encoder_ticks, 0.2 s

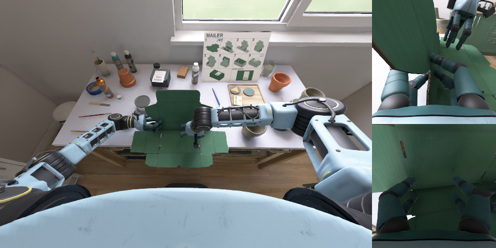R joints 72 29 -104 109 54 -64 -2, 407 -19 809, 21 18 -96, -4 98 17, 69, tips 19 -43 131, 19 43 131, -19 43 131, -19 -43 131. L joints 24 42 -48 67 142 -67 -23, 461 139 820, 9 -98 -18, -100 -9 2, 0, tips 19 -2 125, 19 -15 128, -19 -7 131, -19 6 130. Torso joints 710. Base. Head 1 59. Camera 120 0 1394, 51 1 -86, 1 -100 0
2865,2378,867,3290,2663,1321,2030,69,19,-43,131,19,43,131,-19,43,131,-19,-43,131,2326,2529,1496,2805,3666,1286,1786,0,19,-2,125,19,-15,128,-19,-7,131,-19,6,130,710,0,0,2048,2056,2725

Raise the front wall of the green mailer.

2871,2283,865,3223,2674,1242,2062,69,19,-43,131,19,43,131,-19,43,131,-19,-43,131,2328,2529,1495,2807,3666,1289,1797,0,19,-14,117,19,11,114,-19,28,105,-19,-25,106,710,0,0,2048,2057,2725
